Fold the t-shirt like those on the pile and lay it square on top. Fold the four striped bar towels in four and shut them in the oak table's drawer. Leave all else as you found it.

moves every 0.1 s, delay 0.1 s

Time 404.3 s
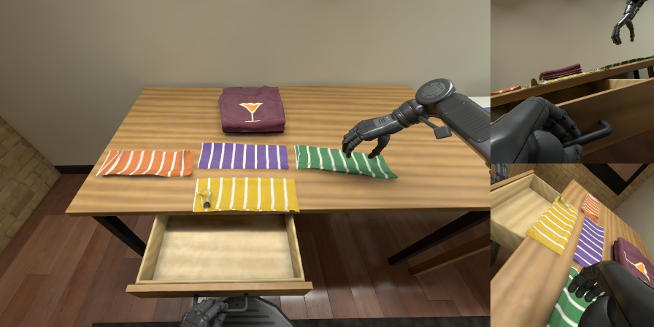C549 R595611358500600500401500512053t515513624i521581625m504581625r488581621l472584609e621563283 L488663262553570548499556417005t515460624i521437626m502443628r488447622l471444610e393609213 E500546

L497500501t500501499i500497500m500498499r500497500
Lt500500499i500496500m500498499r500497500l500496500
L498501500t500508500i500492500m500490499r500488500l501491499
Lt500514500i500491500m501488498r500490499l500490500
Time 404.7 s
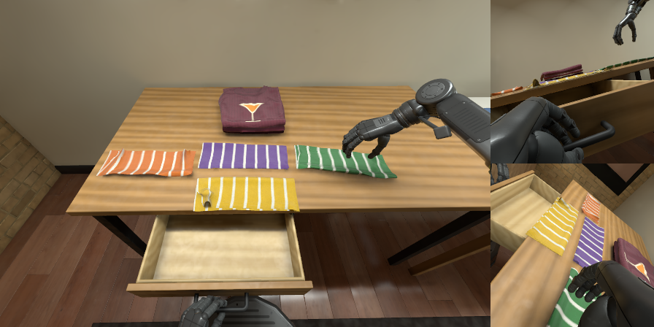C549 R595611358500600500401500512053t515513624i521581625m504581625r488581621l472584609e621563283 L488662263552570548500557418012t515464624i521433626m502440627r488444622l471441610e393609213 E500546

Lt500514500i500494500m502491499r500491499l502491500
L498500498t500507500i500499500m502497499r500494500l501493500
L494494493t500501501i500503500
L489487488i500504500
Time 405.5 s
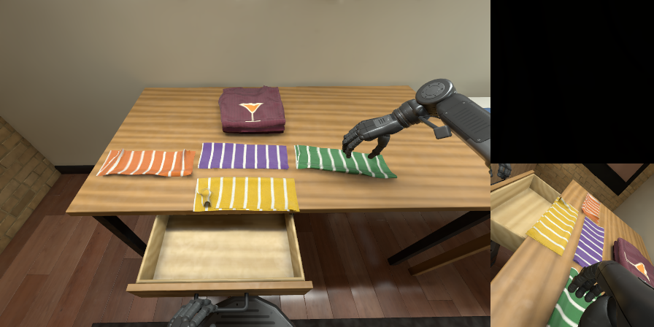C549 R595611358500600500401500512053t515513624i521581625m504581625r488581621l472584609e621563283 L481653258552571547499555417030t515476625i521431625m504430625r488430622l472428609e383598213 E500546

L477479512488509500500
L477480515486511501500
L478481516485513502500
L478482516486513502500
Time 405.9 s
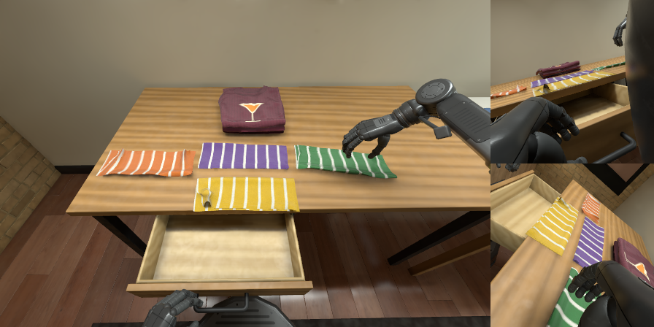C549 R595611358500600500401500512053t515513624i521581625m504581625r488581621l472584609e622563283 L472645261556578527488541409030t515476625i521431625m504430625r488430622l472428609e372579223 E500546

L478482516489513503500
L478483515492512503500
L478484516493512504500
L478485517494511506500
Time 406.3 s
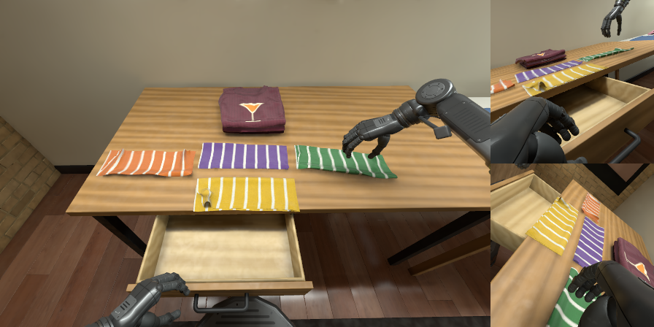C549 R595611358500600500401500512053t515513624i521581625m504581625r488581621l472584609e622563283 L463637266556583505470526408030t515476625i521431625m504430625r488430622l472428609e367557231 E500546

L478485519496512507500
L479485520497512508500
L478486521498513509500
L479486521499513509500
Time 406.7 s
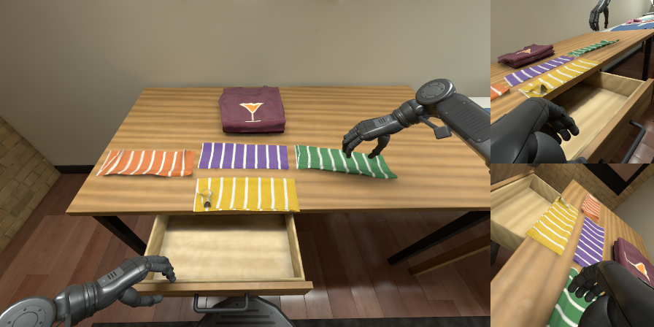C549 R595611358500600500401500512053t515513624i521581625m504581625r488581621l472584609e622563283 L454631273547588491453516413030t515476625i521431625m504430625r488430622l472428609e367542233 E500546

L479487523500513510500
L480487523501513510500
L481489524502513509500
L481489525503513508500
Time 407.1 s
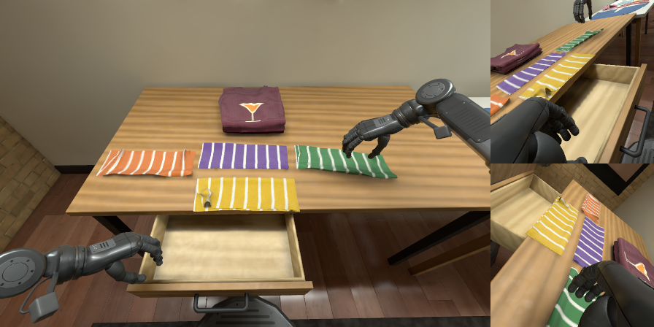C549 R595611358500600500401500512053t515513624i521581625m504581625r488581621l472584609e622563283 L445625282532593484436509424030t515476625i521431625m504430625r488430622l472428609e368537232 E500546

L481490526503513507500
L481491526503513506500
L482492527504513505500
L483492528504513505500
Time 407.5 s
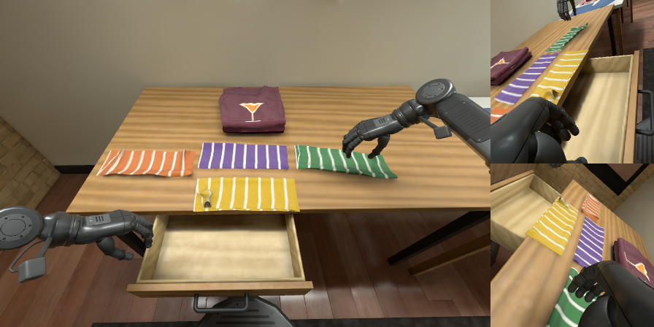C549 R595611358500600500401500512053t515513624i521581625m504581625r488581621l472584609e622563283 L437621293520597483423505437030t515476625i521431625m504430625r488430622l472428609e367543233 E500546

L483492530504512505500
L483493531503512504500
L483494533503512503500
L483493535504512503500
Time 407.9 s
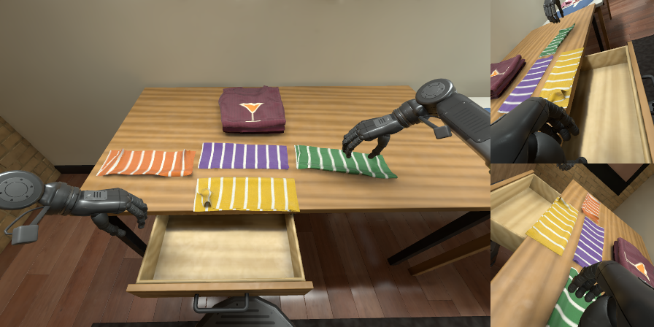C549 R595611358500600500401500512053t515513624i521581625m504581625r488581621l472584609e622563283 L430618305512598485413503451030t515476625i521431625m504430625r488430622l472428609e367559237 E500546

L484493536504512504500
L484494537504512504500
L485495539504512503500
L485495540504512503500
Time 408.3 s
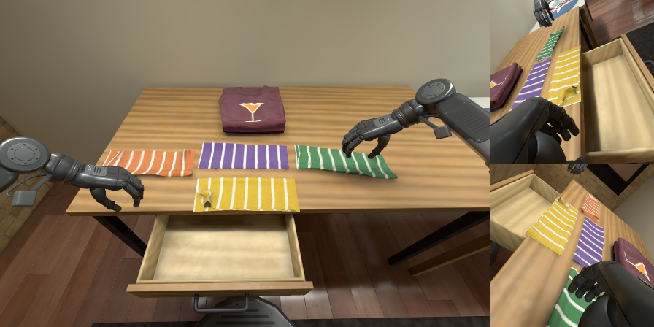C549 R595611358500600500401500512053t515513624i521581625m504581625r488581621l472584609e622563283 L423615320506599489406502467030t515476625i521431625m504430625r488430622l472428609e372575250 E500546

L485494541504512502500
L485495543504512502500
L486496544504512502500
L486496544504511502500
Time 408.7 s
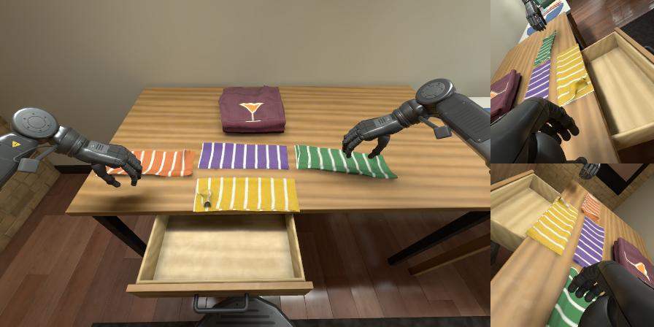C549 R595611358500600500401500512053t515513624i521581625m504581625r488581621l472584609e622563283 L417613337502600494401501483030t515476625i521431625m504430625r488430622l472428609e382580268 E500546

L487497541504510501500
L489498537504508501500
L492499528503507501500
L494499520502505501500
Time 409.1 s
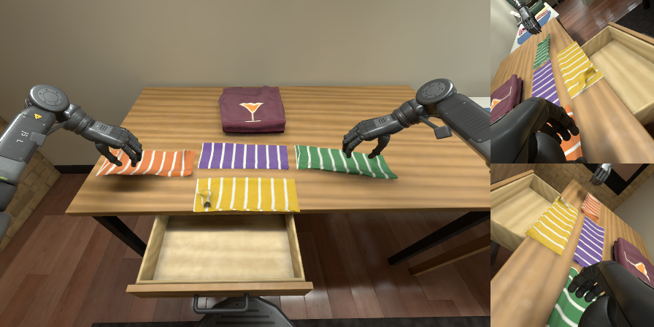C549 R595611358500600500401500512053t515513624i521581625m504581625r488581621l472584609e622563282 L412611354501600499400501496030t515476625i521431625m504430625r488430622l472428609e392576284 E500546

L496500510
hold
hold
hold
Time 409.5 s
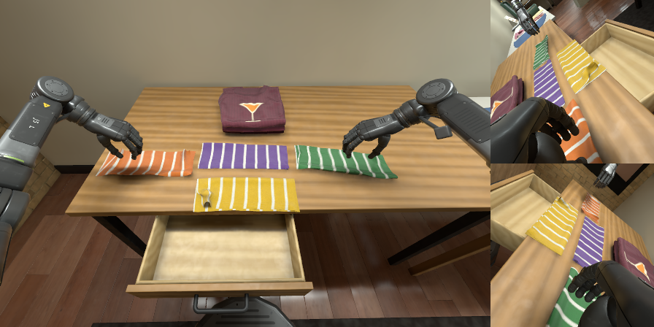C549 R595611358500600500401500512053t515513624i521581625m504581625r488581621l472584609e622563282 L411611358500600499400500500030t515476625i521431625m504430625r488430622l472428609e394574287 E500546

hold
hold
L501502499
hold
hold
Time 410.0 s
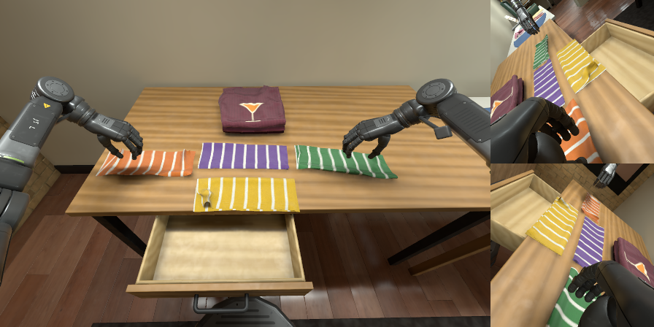C549 R595611358500600500401500512053t515513624i521581625m504581625r488581621l472584609e622563282 L411612358500600500400500500030t515476625i521431625m504430625r488430622l472428609e394575287 E500546

hold
B501500500
B509500500
B521500500
B532500500
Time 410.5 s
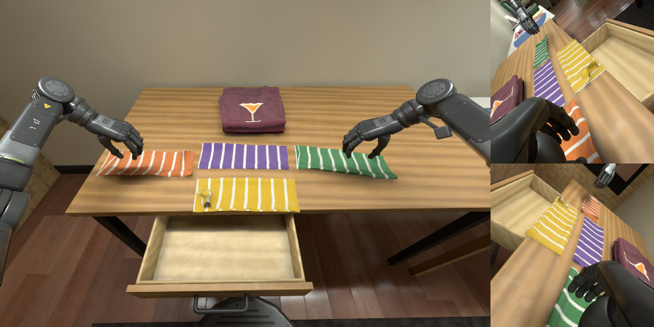C549 R595611359500600500401500512053t515513624i521581625m504581625r488581621l472584609e622563286 L411611358500600500400500500030t515476625i521431625m504430625r488430622l472428609e394575290 E500546

B535500500
B528500500
hold
hold
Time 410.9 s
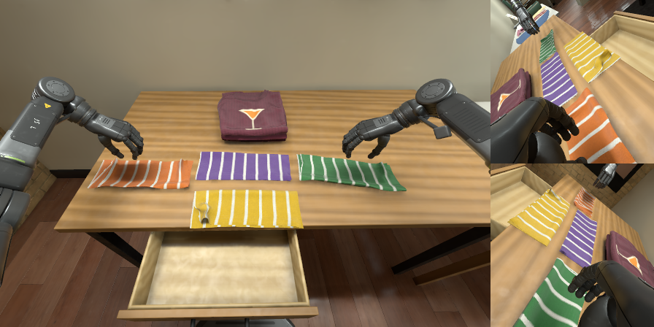C550 R595613356500600498401500512053t515513624i521581625m504581625r488581621l472584609e623562276 L411613355500600498400500500030t515476625i521431625m504430625r488430622l472428609e394574280 E500546

hold
hold
hold
L503504504
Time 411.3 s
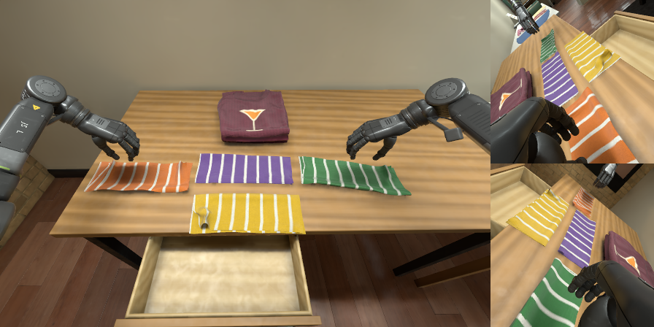C549 R596609353500600501401500512053t515513624i521581625m504581625r488581621l472584609e626562275 L411610353500600500400500500030t515476625i521431625m504430625r488430622l472428609e391575280 E500546

hold
hold
hold
hold
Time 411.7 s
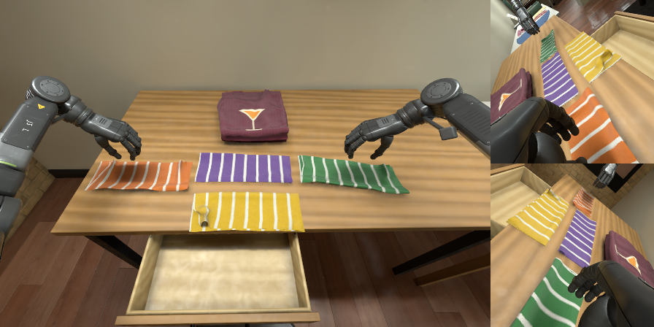C550 R595611354500600500401500512053t515513624i521581625m504581625r488581621l472584609e625562276 L411611354500600499400500500030t515476625i521431625m504430625r488430622l472428609e392574280 E500546

hold
R503509501
R506519504
R508531506
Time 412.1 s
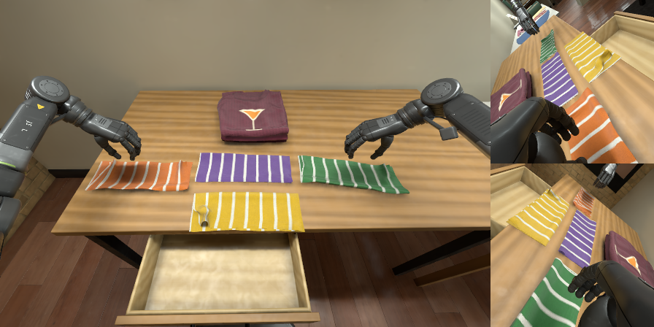C549 R596612355500600500401500512053t515513624i521581625m504581625r488581621l472584609e624563277 L411611354500600499400500500030t515476625i521431625m504430625r488430622l472428609e392575280 E500546

R508537506
R506538503
R503533500
R501526498
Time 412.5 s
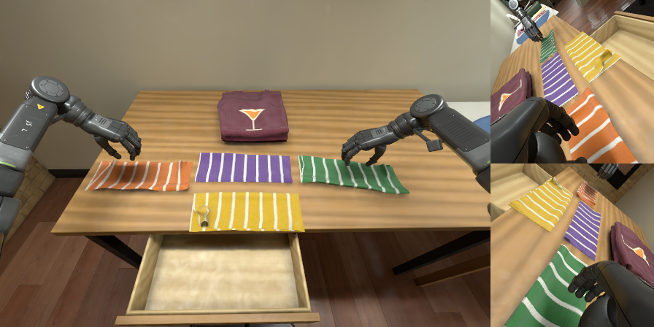C550 R599626358500600500401500512053t515513624i521581625m504581625r488581621l472584609e619569280 L411611354500600499400500500030t515476625i521431625m504430625r488430622l472428609e392575280 E500546

R500519497
R499510497
hold
hold
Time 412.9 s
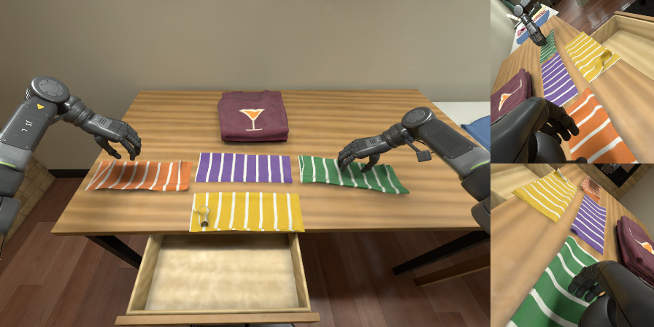C550 R599633358500600500401500512053t515513624i521581625m504581625r488581621l472584609e618571281 L411611354500600499400500500030t515476625i521431625m504430625r488430622l472428609e392575280 E500546

hold
hold
R501500497
R502500497
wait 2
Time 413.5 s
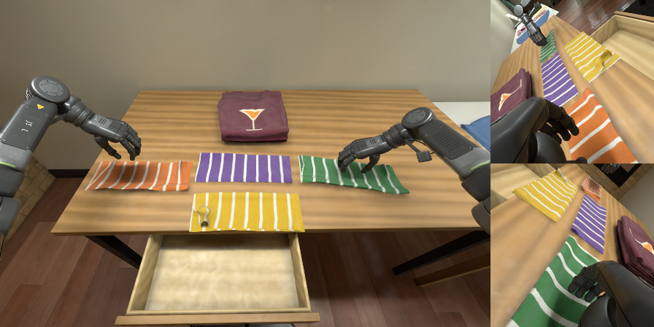C550 R599632358500600500401500512053t515513624i521581625m504581625r488581621l472584609e618571281 L411611354500600499400500500030t515476625i521431625m504430625r488430622l472428609e392575280 E500546

hold
R499506498
R499512498
R499515498
R499512497
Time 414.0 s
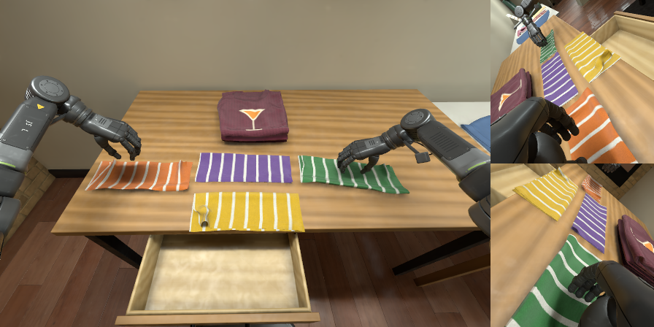C550 R599635358500600500401500512053t515513624i521581625m504581625r488581621l472584609e616573282 L411611354500600499400500500030t515476625i521431625m504430625r488430622l472428609e392575280 E500546

R499507497
hold
hold
R499503497t500503500i500497500m500497500r500497500l500497500
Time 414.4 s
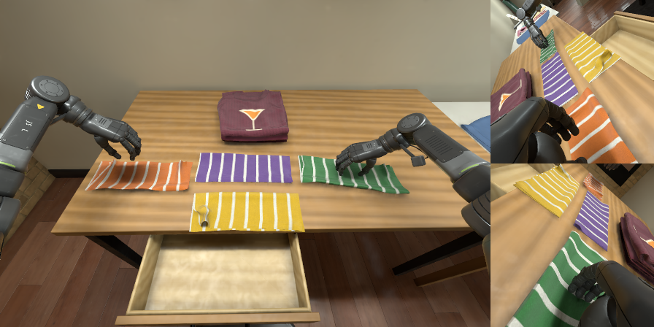C549 R599637358500600500401500512053t515513624i521581625m504581625r488581621l472584609e616574282 L411611354500600500400500500030t515476625i521431625m504430625r488430622l472428609e392575280 E500546

R498504497t500505500i500495500m500495500r500495500l500495500
R497504497
R497504497i500495500m500495500r500495500l500495500
R497504497t500505500i500495500m500495500r500495500l500495500
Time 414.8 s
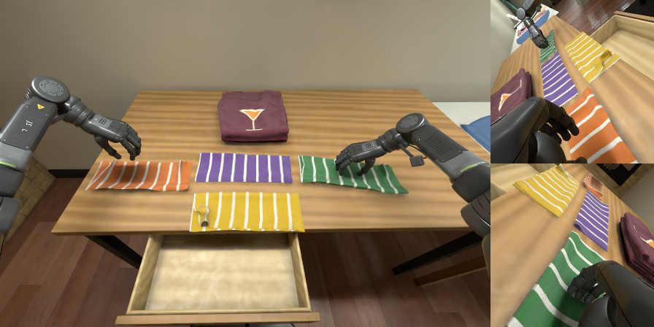C549 R598637359500600500401500512047t515514625i521576625m504576625r488576621l472578609e616574282 L411611354500600499400500500030t515476625i521431625m504430625r488430622l472428609e392575280 E500546

R497504497500500500500i500495500m500495500l500495500
R497504497t500505500i500495500m500495500r500495500l500495500
R497504497t500506500i500495500m500495500r500495500l500495500
R497504497i500495500m500495500l500495500
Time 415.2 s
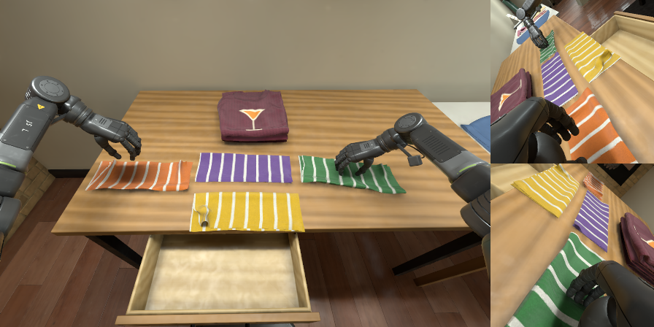C549 R597637359500600500401500512039t515516625i521571625m504570625r488570621l472572609e616574282 L411611354500600499400500500030t515476625i521431625m504430625r488430622l472428609e392575280 E500546

R497504497t500506500i500495500m500495500r500496500l500495500
R497504497t500507500i500495500m500495500r500496500l500495500
R497504496t500507500i500495500m500495500r500496500l500495500
R496504496t500508499i500494500m500495500r500496500l501494500
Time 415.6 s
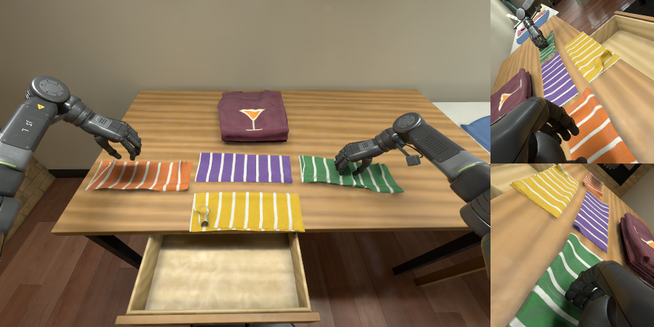C549 R596637359500600500401500512030t514520625i521566626m504565625r488565621l472566609e616574282 L411611354500600499400500500030t515476625i521431625m504430625r488430622l472428609e392575280 E500546

R497503497t501508499i500494500m500495500r500496500l501494500
R497503497t501508500i500494500m500495500r500496500l500495500e488498512
R497503497t501506500i500494500m500495500r500496500l500495500
R498502497t500505500i500494500m500495500r500496500l500495500
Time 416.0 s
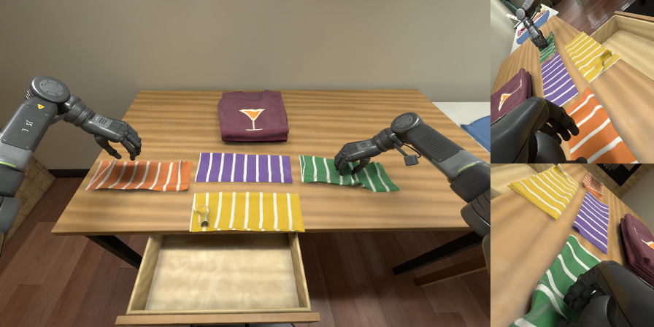C549 R594637359500600500401500512017t515527625i521559626m504558625r488560621l472559609e616573282 L411611354500600499400500500030t515476625i521431625m504430625r488430622l472428609e392575280 E500546

R498502497t500507500i500494500m500495500r500495500l500495500
Rt500507500i500493500m500495500r500495500l500494500
R499502497t500507500i500493499m500495500r500495500l500495500
Rt500508499i500492498m500494500r500495500l500495500
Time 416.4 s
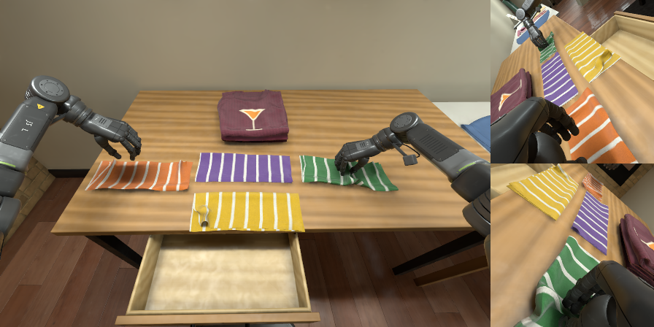C549 R594637359500600500401500512007t515532625i521553626m504554626r488555621l472552609e616573282 L411611354500600499400500500030t515476625i521431625m504430625r488430622l472428609e392574280 E500546

R500502497t500504499m500494499r500495500
R500501497t501510498m500498499r500494500
Rt502522493i499489496m500495497
Rt504532487i498484493m500493496
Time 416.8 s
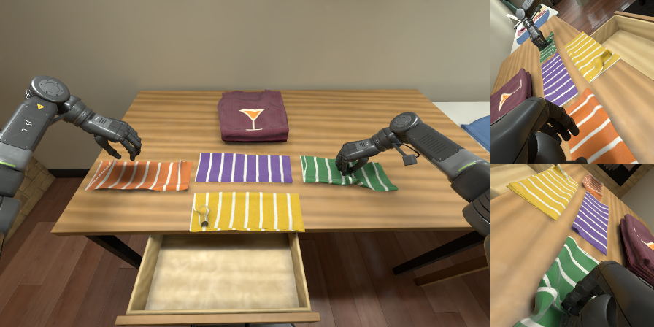C550 R593637359500600500401500512001t515535625i522551626m504551626r488548622l472549609e616573282 L411611354500600499400500500030t515476625i521431625m504430625r488430622l472428609e392575280 E500546

Rt504535484i497481491m501490495
hold
hold
hold
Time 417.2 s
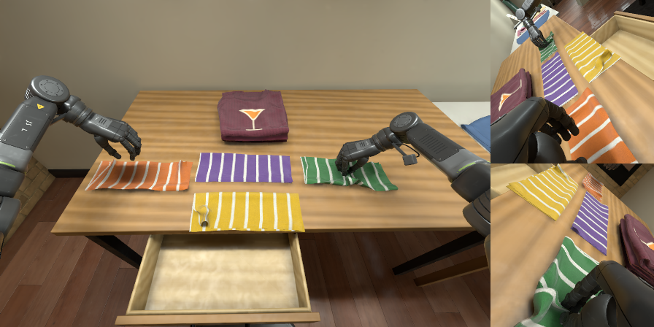C550 R594637359500600500401500512000t516536625i522550626m506552626r488548622l472549609e616573282 L411611354500600499400500500030t515476625i521431625m504430625r488430622l472428609e392574280 E500546

R501494496
R501486497
R501476498
R499470498m499489494
R500466498
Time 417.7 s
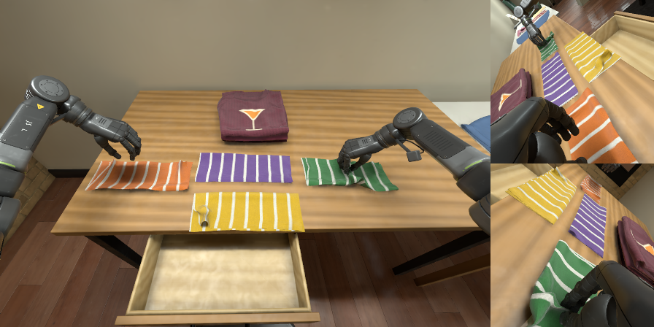C550 R594630359500600500401500512000t516536625i522550626m506552627r488548622l472549609e618570281 L411611354500600499400500500030t515476625i521431625m504430625r488430622l472428609e392574280 E500546

R500465498
R500466498
R501467497
R501467497e493484511
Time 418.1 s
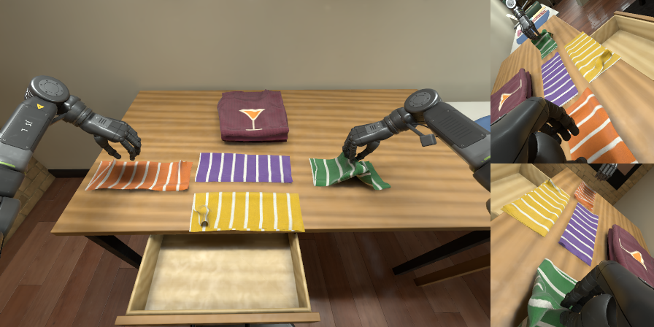C550 R594616359500600500401500512000t516537625i522550626m503552626r488547622l472549609e621564280 L411611354500600499400500500030t515476625i521431625m504430625r488430622l472428609e392575280 E500546

R499468497
R497465495500499500500
R494464493500498500500
R491465490500497500500
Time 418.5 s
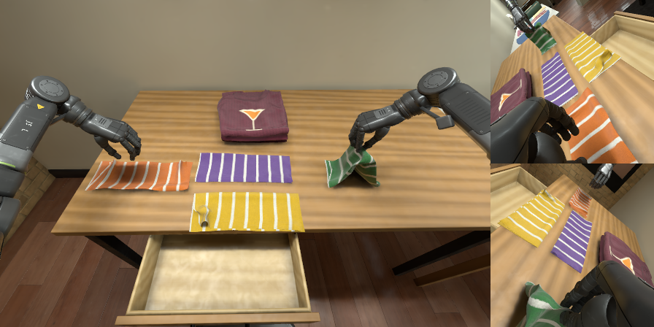C550 R593603358500600500401500511000t516537625i522550626m503552626r488547622l472549609e622558280 L411611354500600499400500500030t515476625i521431625m504430625r488430622l472428609e392575280 E500546

R488471487500497500500
R487480485500497500500
R486489484500497500500
R486497482
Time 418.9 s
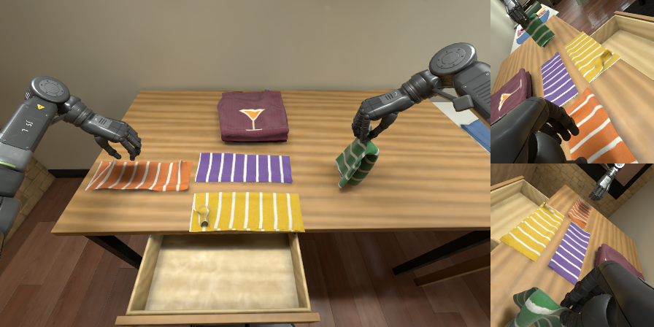C549 R588592354501600500400501507000t516537625i522550626m503552626r488547622l472549609e624556278 L411611354500600499400500500030t515476625i521431625m504430625r488430622l472428609e392575280 E500546

R484499480500498500500e500499500
R483499477500498500500e502498497
R480499474500497500500
R479500470
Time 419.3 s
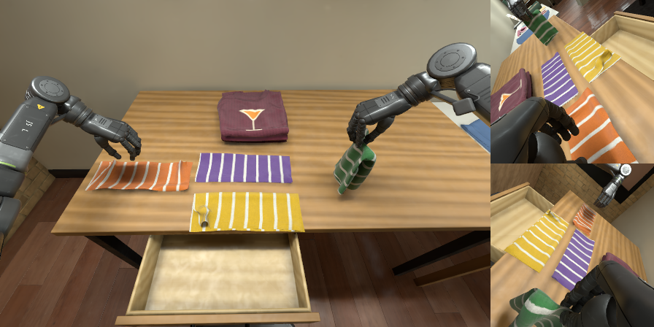C549 R581591346501600500400501504000t516537625i522550626m503552626r488547622l472549609e628555273 L411611354500600499400500500030t515476625i521431625m504430625r488430622l472428609e392575280 E500546

R478500469500498499500
R479500469500498499500
R481501472
R486501478500499500500
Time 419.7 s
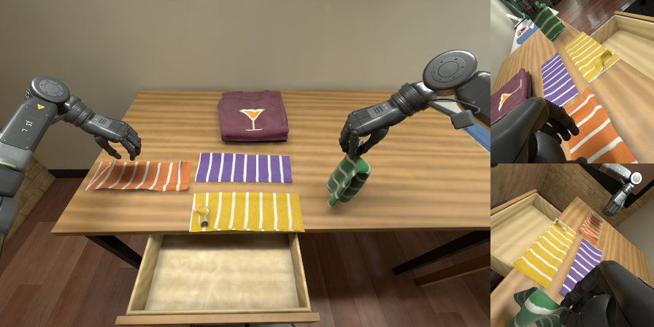C549 R572590335503600501400503501000t516537625i522550626m503552626r488547622l472549609e631556267 L411611354500600499400500500030t515476625i521431625m504430625r488430622l472428609e392575280 E500546

R490501484500499500500
R495501490
hold
hold
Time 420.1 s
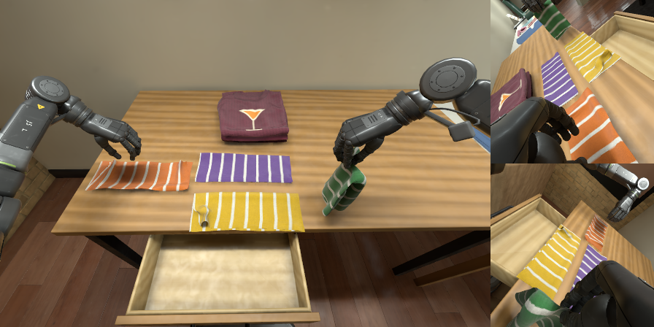C549 R568591329503600501400503500000t516537625i522550626m503552626r488547622l472549609e632556266 L411611354500600499400500500030t515476625i521431625m504430625r488430622l472428609e392575280 E500546

hold
hold
hold
hold
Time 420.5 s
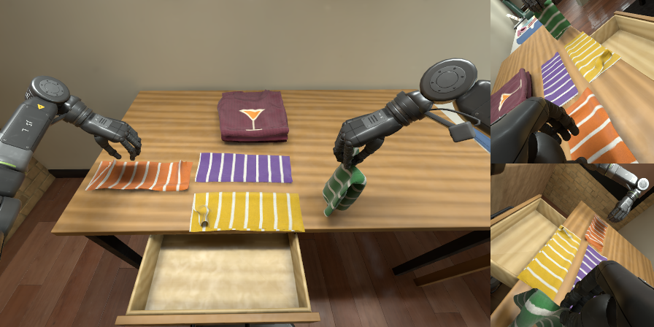C549 R568591329503600500400503500000t516537625i522550626m503552626r488547622l472549609e632556266 L411611354500600499400500500030t515476625i521431625m504430625r488430622l472428609e392575280 E500546

hold
hold
hold
hold
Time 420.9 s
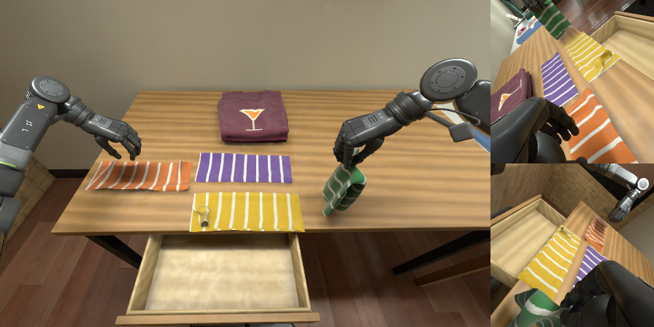C549 R568591329503600500400503500000t516537625i522550626m503552626r488547622l472549609e632556266 L411611354500600499400500500030t515476625i521431625m504430625r488430622l472428609e392575280 E500546

hold
hold
hold
hold
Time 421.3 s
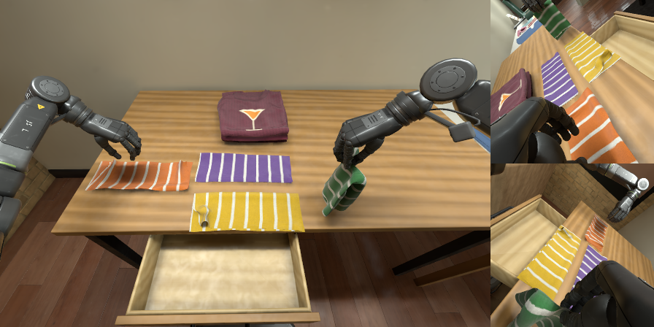C549 R568591329503600500400503500000t516537625i522550626m503552626r488547622l472549609e632556266 L411611354500600499400500500030t515476625i521431625m504430625r488430622l472428609e392575280 E500546

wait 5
R496501492
R491501484
R486501476
R483501472
